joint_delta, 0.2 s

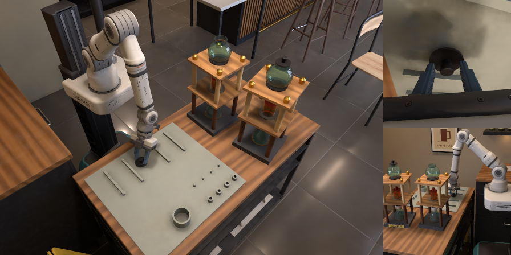R joints 12 43 129 -92 22 -21, 458 -168 39, 7 -40 -91, 98 17 0, 40. Torso joints 545. Camera 1094 -644 1082, -40 55 -73, 79 61 2

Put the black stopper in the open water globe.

R501503500489500510500
